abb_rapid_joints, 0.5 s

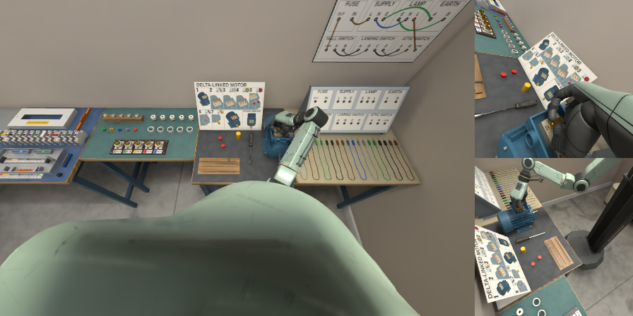R joints 14 28 83 35 -91 -57, 692 -14 190, 4 4 -100, 63 77 6, 0, tips 13 47 128, 33 63 130, 8 53 86, -14 49 78. Torso joints 752. Base. Camera 92 20 914, 46 15 -88, 31 -95 0
MoveAbsJ [13.6,28.0,83.1,35.5,-90.7,-57.3], vmax, fine, tool0;
g_MoveTo 0.0;
Set_thumb [13.1,47.1,127.9];
Set_index [33.1,63.1,130.3];
Set_middle [8.4,53.2,86.4];
Set_ring [-13.5,48.9,77.6];
Set_torso [751.7];
Set_base [0.0,0.0,0.0];

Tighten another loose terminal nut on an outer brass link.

MoveAbsJ [13.6,28.0,83.0,35.5,-90.7,-57.4], vmax, fine, tool0;
Set_thumb [20.8,48.5,127.0];
Set_index [27.9,62.0,128.7];
Set_middle [8.3,53.2,85.8];
Set_ring [-13.5,48.8,76.8];
